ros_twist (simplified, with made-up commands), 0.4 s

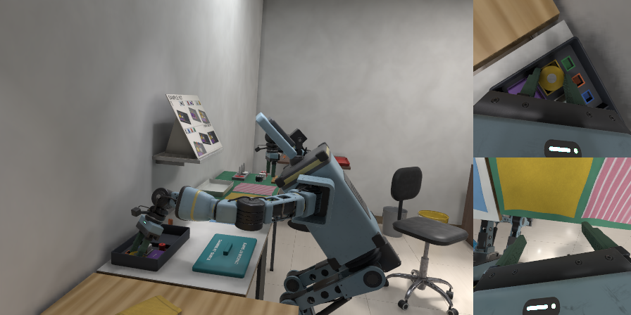R 343 -375 924, 0 1 -100, 38 -92 -1, 110. L 646 605 797, 32 34 -88, 74 -68 1, 45. Base. Camera 43 1698 1352, 23 -96 -16, -97 -25 6

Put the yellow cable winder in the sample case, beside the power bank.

right_twist: {linear: {x: 0.000, y: 0.000, z: 0.000}, angular: {x: 0.00, y: 0.00, z: 0.00}}
right_gripper: {position: 0.110}
left_twist: {linear: {x: 0.000, y: -0.001, z: -0.008}, angular: {x: 0.02, y: 0.00, z: 0.00}}
left_gripper: {position: 0.035}
cmd_vel: {linear: {x: 0.000, y: 0.000}, angular: {z: 0.000}}
